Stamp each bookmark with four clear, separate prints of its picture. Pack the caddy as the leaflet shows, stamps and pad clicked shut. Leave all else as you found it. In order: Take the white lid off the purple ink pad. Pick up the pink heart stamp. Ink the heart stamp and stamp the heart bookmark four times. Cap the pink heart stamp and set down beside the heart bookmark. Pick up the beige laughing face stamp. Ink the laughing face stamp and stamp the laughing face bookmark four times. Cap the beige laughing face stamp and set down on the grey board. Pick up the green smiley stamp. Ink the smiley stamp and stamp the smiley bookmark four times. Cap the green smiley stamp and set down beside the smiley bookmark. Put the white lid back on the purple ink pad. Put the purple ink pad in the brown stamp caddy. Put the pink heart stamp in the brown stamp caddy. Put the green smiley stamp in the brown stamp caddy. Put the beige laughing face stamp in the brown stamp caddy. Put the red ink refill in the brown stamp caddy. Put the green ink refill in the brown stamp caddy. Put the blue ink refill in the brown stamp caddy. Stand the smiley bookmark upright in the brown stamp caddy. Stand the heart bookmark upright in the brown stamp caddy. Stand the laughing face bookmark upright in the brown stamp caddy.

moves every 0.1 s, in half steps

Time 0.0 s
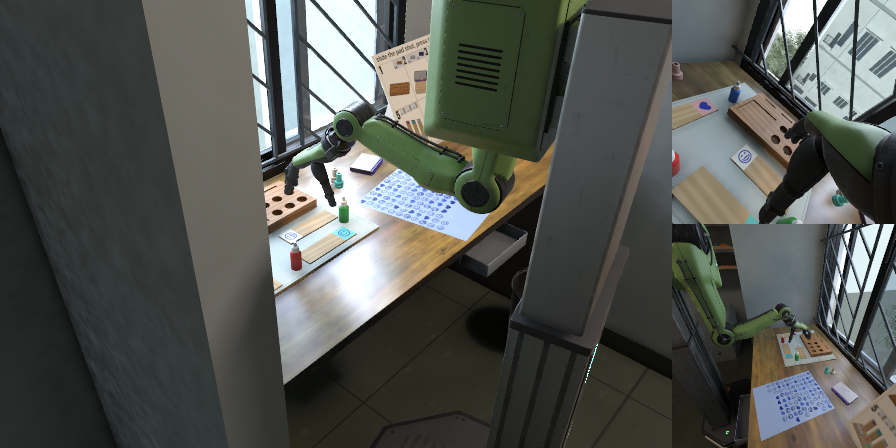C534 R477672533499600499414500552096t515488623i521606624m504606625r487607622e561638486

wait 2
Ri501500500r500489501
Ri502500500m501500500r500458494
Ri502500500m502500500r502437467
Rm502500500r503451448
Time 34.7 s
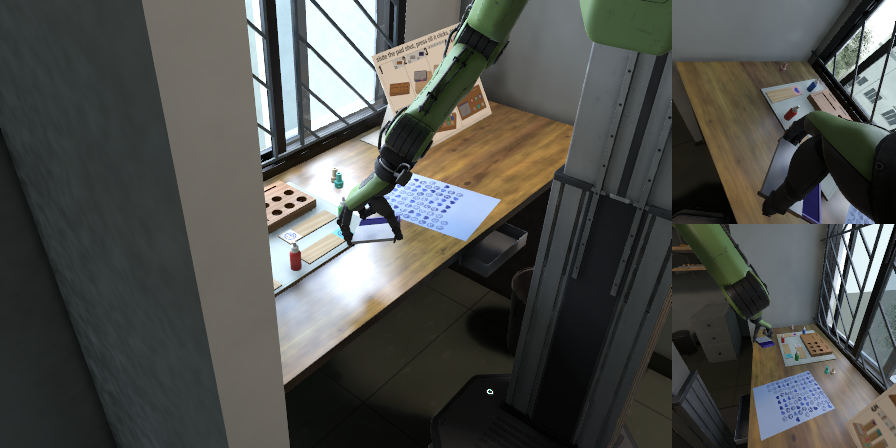C534 R510669489521598495404522519082t514496624i524592626m506593626r490543555e565590544

R509478447497462503500t503535501
R511476446497460503500
R514476447498462505500
R515476445496462506500
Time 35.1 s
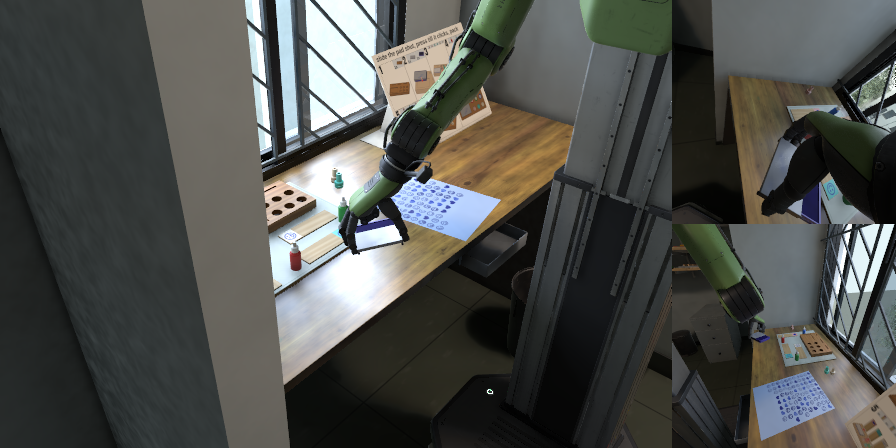C534 R512664478519598499402519492082t515495625i524592626m506593626r490543555e567592541

R515474445497462508500
R515474447497462508500
R518472448496462510500
R523468444496464510500
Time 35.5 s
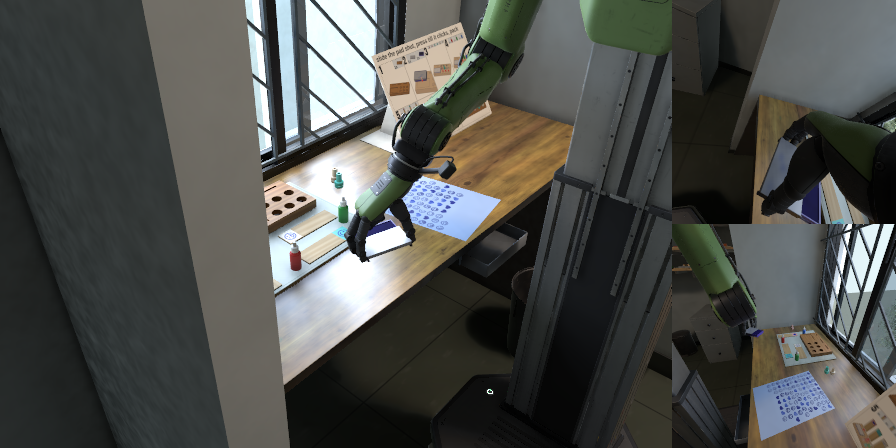C534 R515658467513599501407512465082t515495625i524592626m506593626r490543555e571595538

R525460438496464510500
R525454434496464512500
R528454435496464512500
R526458440496468512500
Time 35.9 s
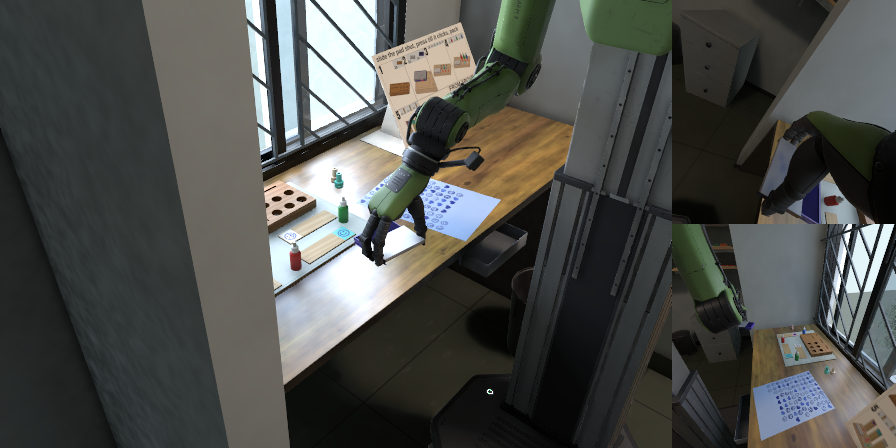C534 R520649454504600501418503443082t515495625i524592626m506593626r490543555e578599531

R523464450497474510500
R514478471498484507500
hold
hold
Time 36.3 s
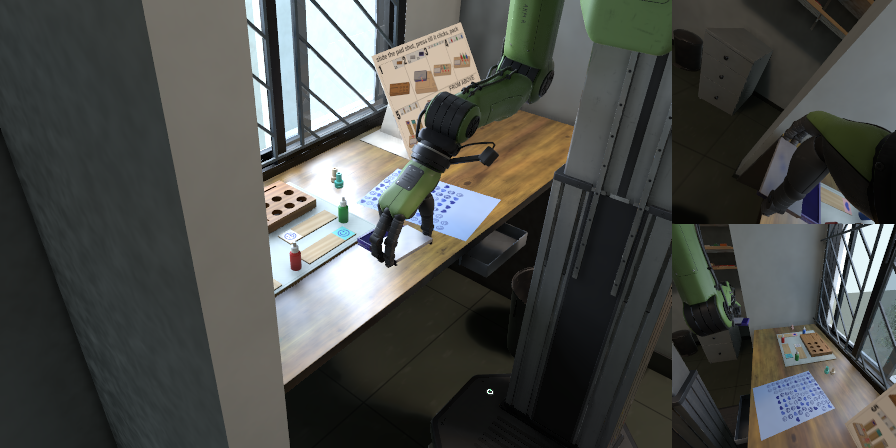C534 R522645449499600500424499435082t515495625i524592626m506593626r490543555e583601525

R502500499
R502500499
hold
hold
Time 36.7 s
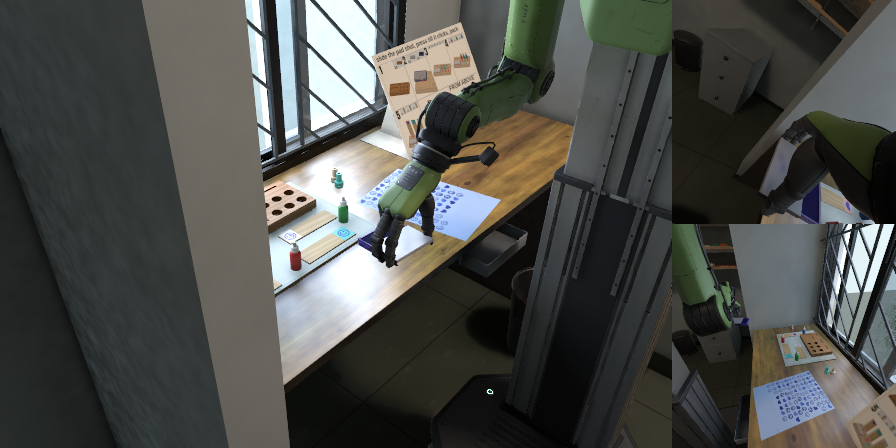C534 R522645449499600500424499435082t515495625i524592626m506593626r490543555e583601525

hold
B501500499
B501500498
B501500497
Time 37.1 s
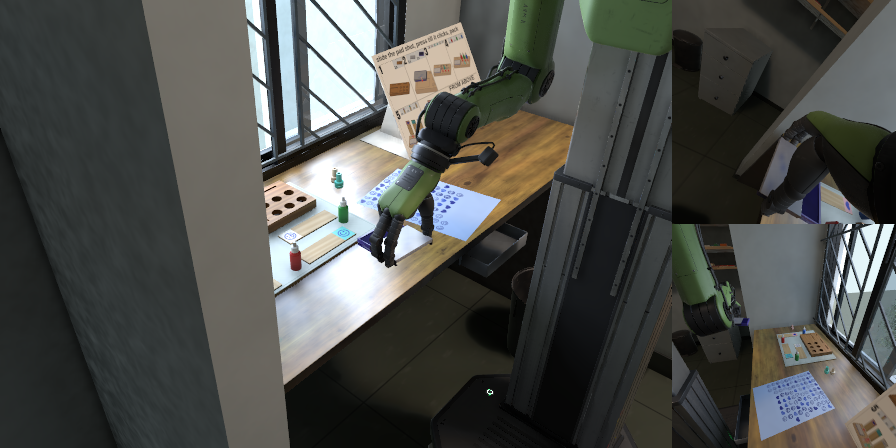C534 R522645449500600500424499435082t515495625i524592626m506593626r490543555e583601525

B502500496
B502500495
B503500495
B503500495
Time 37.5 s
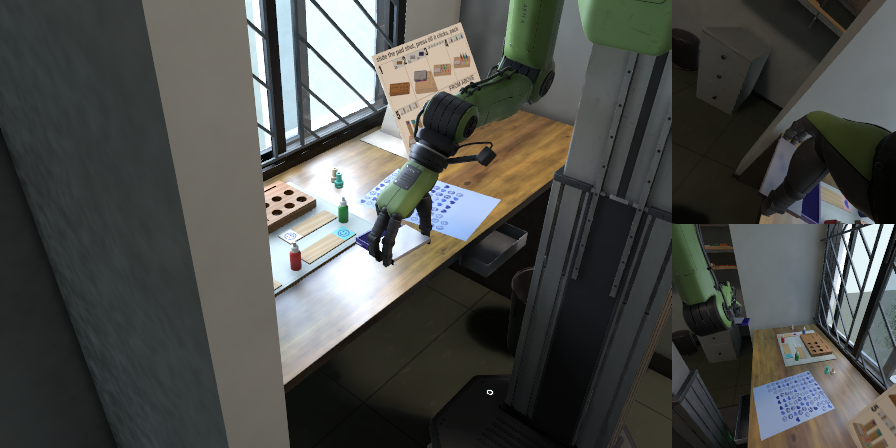C534 R521645449499600500423499436082t515495625i524592626m506593626r490543555e583601525

B503500494
B503500493
B504500493
B504500493
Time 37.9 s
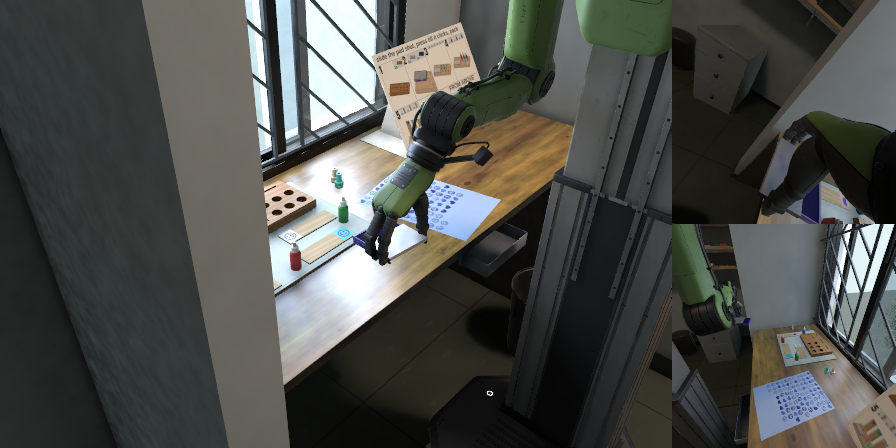C534 R520645450499600500422499437082t515495625i524592626m506593626r490543555e583601524

B504500492
B504500491
B505500491
B505500491
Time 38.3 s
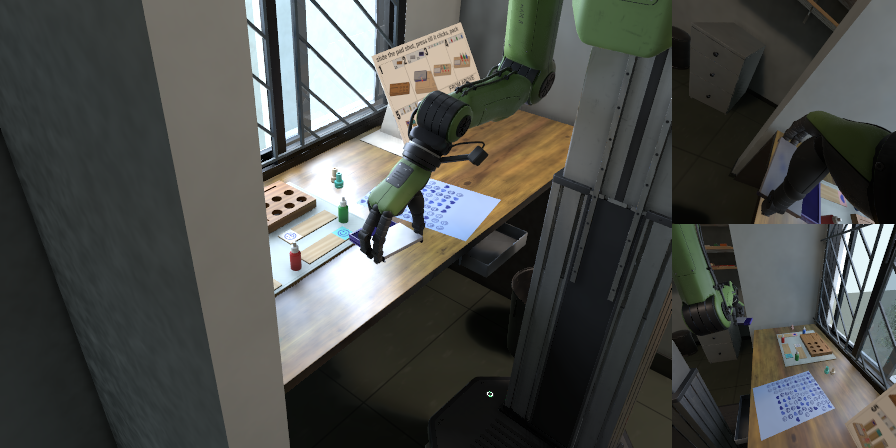C534 R518645451499600500420499440082t515495625i524592626m506593626r490543555e583601524

B505500491
B505500491
B505500491
B505500491
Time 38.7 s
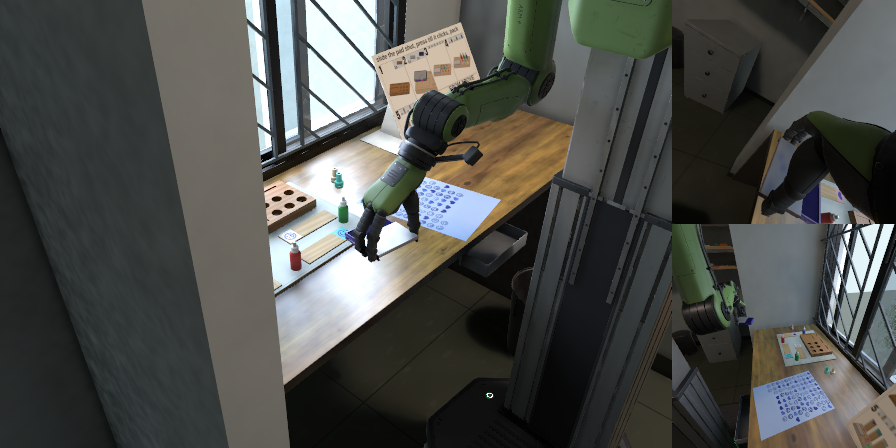C534 R516645452499600500419499442082t515495625i524592626m506593626r490543555e583601523

B505500490
B505500490
B505500491
B505500491
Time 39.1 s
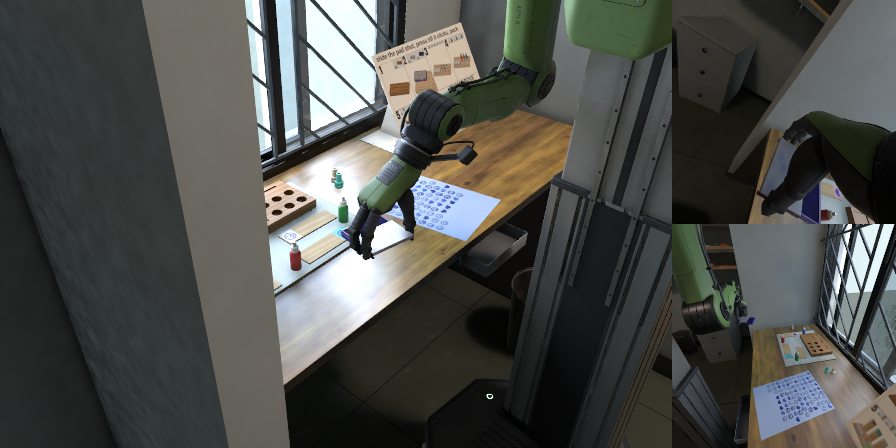C534 R514645453499600500417499444082t515495625i524592626m506593626r490543555e583601522

B504500491
B504500491
B504500492
B505500492
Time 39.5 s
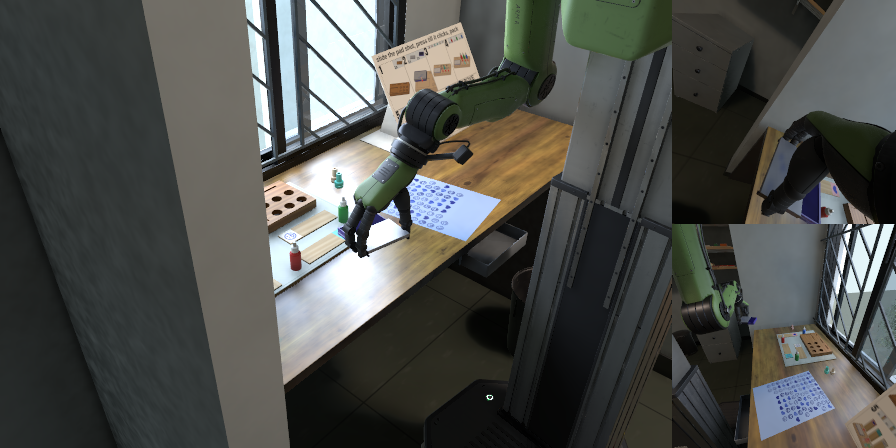C534 R512645455499600500416499446082t515495625i524592626m506593626r490543555e583601522

Rt503536500 B504500493
B504500493
B503500494
B503500494
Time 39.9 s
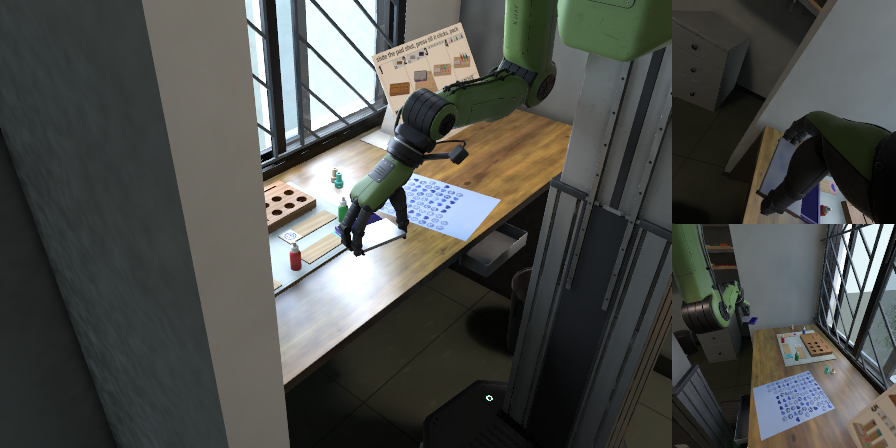C534 R511645455499600500415499448082t516496625i524593626m506593626r490543555e583601521

B503500495
B503500495
B502500496
B501500497
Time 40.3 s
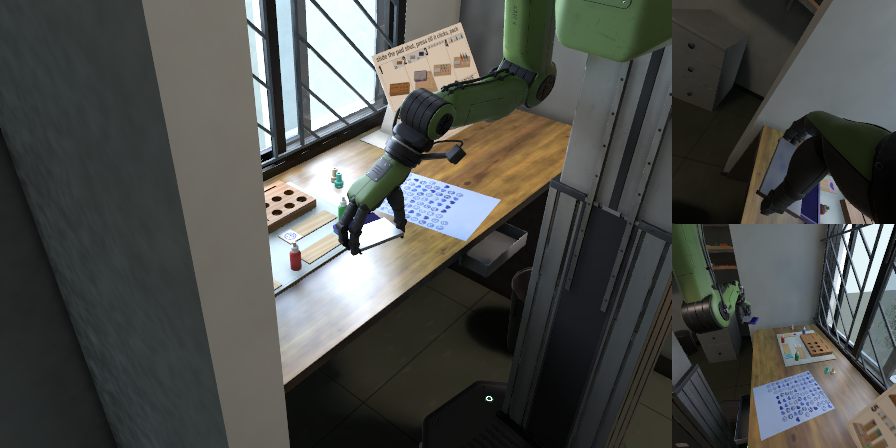C534 R510645456500600500414499449082t516496625i524593626m506593626r490543555e582601521

B501500498
Rt501535500
B501500499
hold
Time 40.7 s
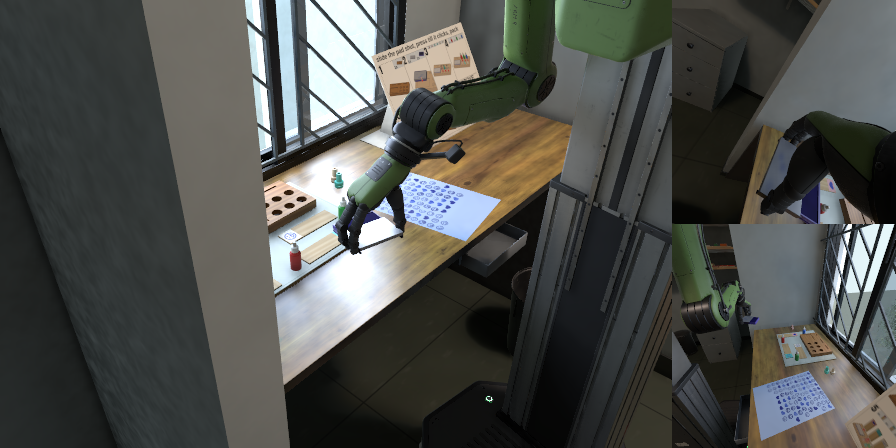C534 R509645456499600500414499449082t516496625i524593626m506593626r490543555e582601521

hold
B500500499
Rt500536500 B501500498
B502500497
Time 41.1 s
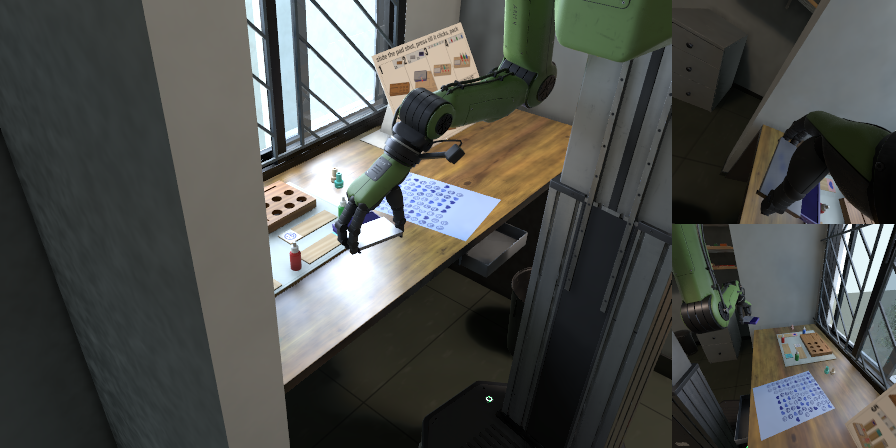C534 R509645456499600500414499449082t516496625i524593626m506593626r490543555e582601521

B502500496
B502500496
B502500495
B503500494
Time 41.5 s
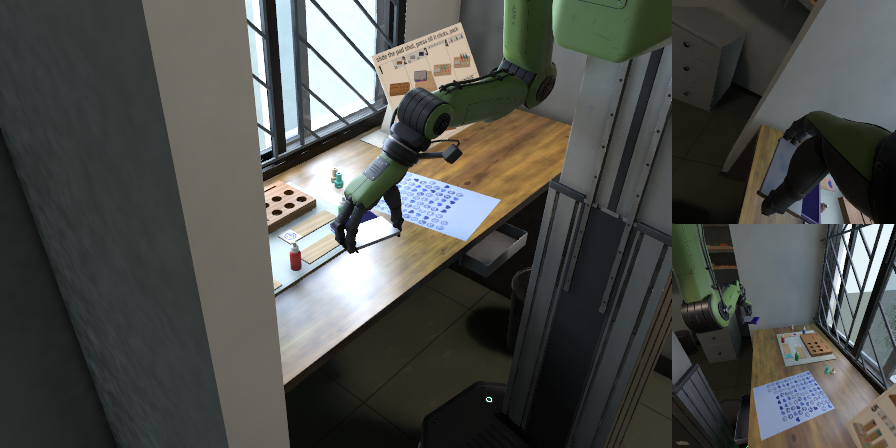C534 R508645457499600500413499450082t515496625i524593626m506593626r490543555e582601521

B503500494
B504500494
B504500493
B504500492
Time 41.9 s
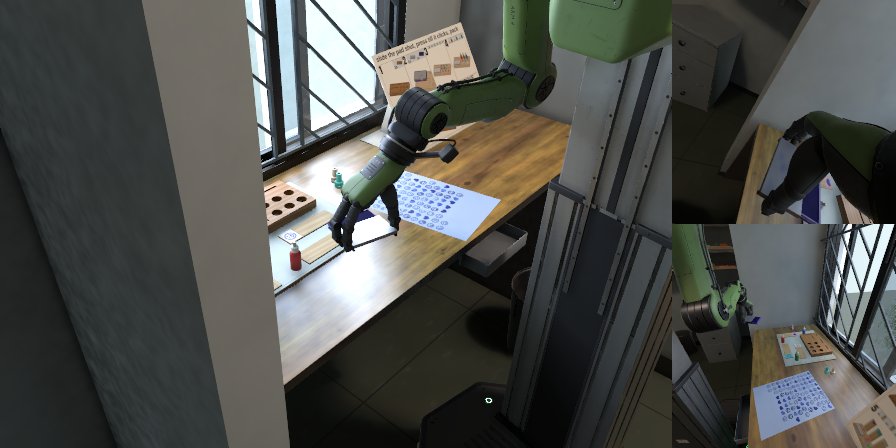C534 R507645458499600500412499452082t515496625i524593626m506593626r490543555e582601520

B504500492
B504500492
B505500491
B505500491
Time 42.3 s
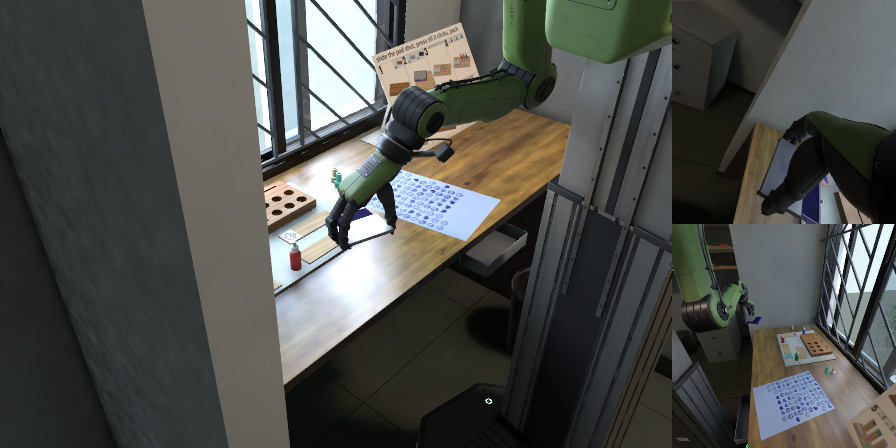C534 R506645459499600500411499454082t515496625i524593626m506593626r490543555e582601520

B505500491
B505500491
B505500490
B505500490
